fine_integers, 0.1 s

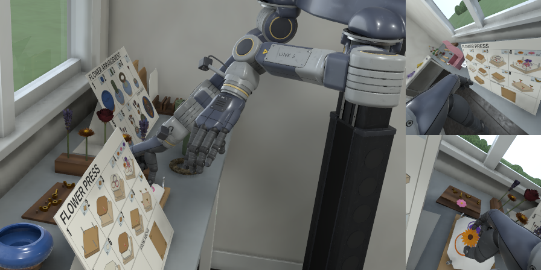R 518 -59 75, 12 11 -99, 74 -67 1, 27, tips 15 17 125, 15 75 126, 6 43 73, -10 40 65, -21 40 58. L 451 212 266, 1 -1 -100, -84 -54 0, 96, tips 15 12 123, 21 -106 124, 4 -106 125, -13 -107 122, -28 -104 102. Base. Camera 879 1170 730, -37 -85 -37, -93 36 9
51846,-5872,7535,-28140,-12444,-2404,2678,1491,1720,12456,1507,7476,12575,618,4321,7293,-986,4048,6460,-2121,3972,5819,45051,21170,26577,27516,-15042,218,9600,1501,1197,12309,2112,-10564,12424,398,-10618,12530,-1257,-10691,12154,-2815,-10436,10223,0,0,0

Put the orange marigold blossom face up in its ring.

51295,-5197,6667,-27868,-13041,-1880,2434,1487,1899,12430,1530,7319,12531,617,4329,7313,-989,4048,6468,-2092,3975,5826,45057,21166,26570,27525,-15050,221,9600,1501,1195,12310,2112,-10562,12425,398,-10616,12531,-1257,-10692,12153,-2815,-10436,10223,-33,-6,0
